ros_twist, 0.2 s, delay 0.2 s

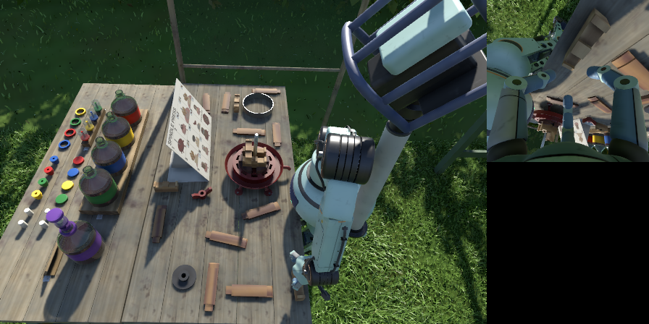R 79 317 107, 3 -33 -94, 100 8 0, 56, tips 0 -30 147, 36 21 147, -31 18 146. Base. Camera 299 667 1165, -1 -61 -79, -100 -2 3

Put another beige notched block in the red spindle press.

twist: {linear: {x: 0.000, y: 0.000, z: 0.000}, angular: {x: 0.00, y: 0.00, z: 0.00}}
gripper: {position: 0.055}
thumb: {thumb_x: 0.000, thumb_y: 0.000, thumb_z: 0.000}
index: {index_x: 0.000, index_y: 0.000, index_z: 0.000}
middle: {middle_x: 0.000, middle_y: 0.000, middle_z: 0.000}
cmd_vel: {linear: {x: 0.013, y: 0.072}, angular: {z: 0.00}}
